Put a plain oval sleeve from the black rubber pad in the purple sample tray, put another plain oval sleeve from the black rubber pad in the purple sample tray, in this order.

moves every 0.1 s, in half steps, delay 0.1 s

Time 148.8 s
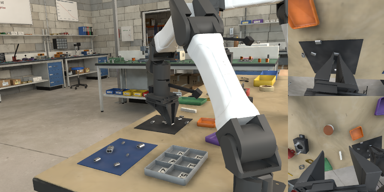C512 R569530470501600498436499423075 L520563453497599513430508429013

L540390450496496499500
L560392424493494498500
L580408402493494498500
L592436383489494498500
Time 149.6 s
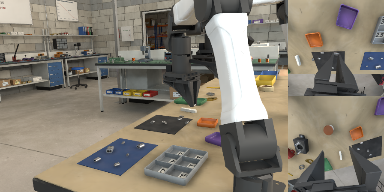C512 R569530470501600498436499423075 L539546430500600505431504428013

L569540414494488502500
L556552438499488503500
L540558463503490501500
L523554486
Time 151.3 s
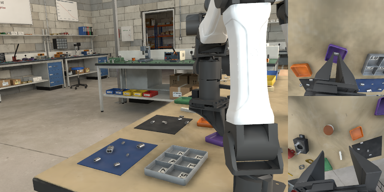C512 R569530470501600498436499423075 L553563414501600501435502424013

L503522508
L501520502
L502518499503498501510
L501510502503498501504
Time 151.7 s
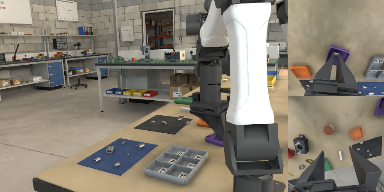C512 R569530470501600498436499423075 L553565415501600504435504424020

L501504504
L501500504501498502504
hold
hold
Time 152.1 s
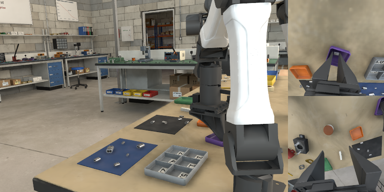C512 R569530470501600498436499423075 L553565415501600504435504424021

L501500502501500502500
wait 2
L501476502
L497452503
L484420516503496503500
L470396534507494502500
L443394556510490503500
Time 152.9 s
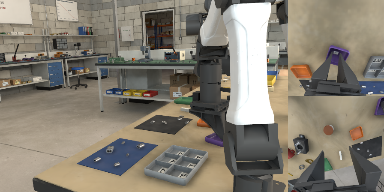C512 R569530470501600498436499423075 L553561416501600504436503423021

L418406569510486503503
L400432576506486504500
L392462578501486504504
L390488579497488503500
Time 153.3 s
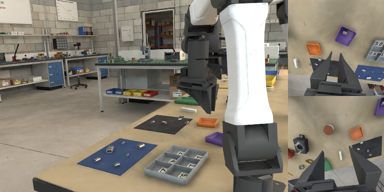C512 R569530470501600498436499423075 L542545430499599514443511419026

L389500582499490503500
L389508588501490504500
L390514590503490503500
L390526592503490503500
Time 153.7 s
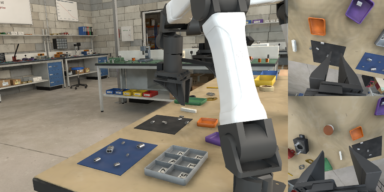C512 R569530470501600498436499423075 L525544444496599516450512414026

L393540589503488501503
L406556578503490501500
L422568561500492500500
L446570540497496499500
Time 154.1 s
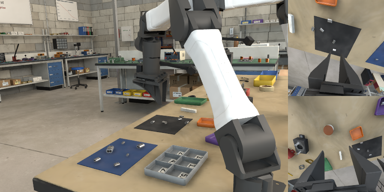C512 R569530470501600498436499423075 L509549458493598521456516412029

L467564527
L483548517
L489532512
hold
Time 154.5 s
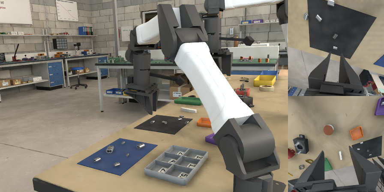C512 R569530470501600498436499423075 L504557461493598518458514410029

hold
hold
hold
hold
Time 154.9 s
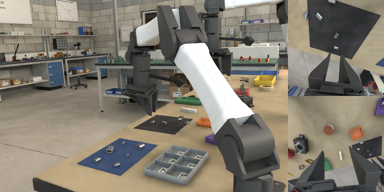C512 R569530470501600498436499423075 L503557462493598520458515411029

L496526512504500501500
L496536518507498502500
L498546518
L501544510
L501534508
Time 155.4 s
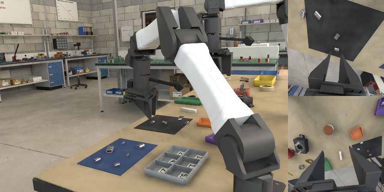C512 R569530470501600498436499423075 L503562464492597521457516411029

L502528506
L501522504502498499500
L501514504
hold
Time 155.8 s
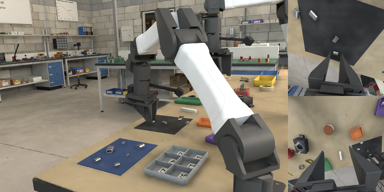C512 R569530470501600498436499423075 L503565463492597521457516411029

hold
L501502502
L501498502500500500471
L500496500
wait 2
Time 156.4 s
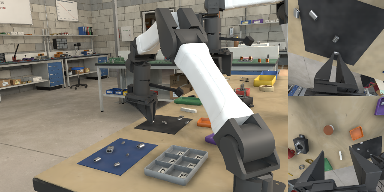C512 R569530470501600498436499423075 L503565463492597521457516411013

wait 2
L500472500
L502448499
L511418490497500499500
L525402474497498499500
L552406443490496497500
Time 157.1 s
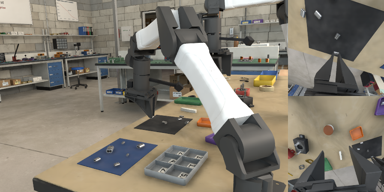C512 R569530470501600498436499423075 L503558464492597522457516411013

L580412414485496495500
L599420397485494495500
L609438387485494495500
L608460385485492495500
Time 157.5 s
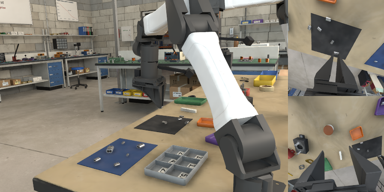C512 R569530470501600498436499423075 L516547452495599516458512410013

L602480387485490495500
L597496391486488496500
L594504395489488498500
L594514401491488499500
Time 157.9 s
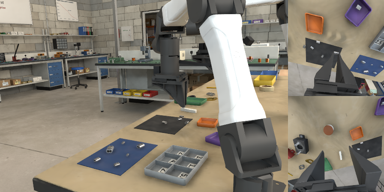C512 R569530470501600498436499423075 L532546434499600506459505409013

L590524407493488498500
L581540423494488500500
L565552439496488499500
L546556462
